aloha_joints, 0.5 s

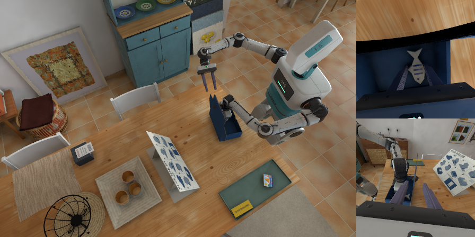R joints 94 46 -91 65 -27 75 -78, 565 -144 276, -1 89 -46, 100 0 -3, 50. L joints 73 4 -83 72 72 -90 67, 482 -26 19, 0 0 -100, 1 -100 0, 54. Torso joints 306. Base. Camera 976 694 1429, -10 -49 -86, -97 22 -1
[1.274, 0.069, -1.446, 1.259, 1.257, -1.575, 1.177, 0.43, 1.633, 0.806, -1.596, 1.135, -0.477, 1.312, -1.361, 0.39, 0.306, 0.000, 0.000, 0.000]

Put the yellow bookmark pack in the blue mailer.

[1.318, 0.074, -1.429, 1.284, 1.294, -1.613, 1.217, 0.53, 1.633, 0.807, -1.596, 1.137, -0.477, 1.311, -1.361, 0.39, 0.306, 0.000, 0.000, 0.000]
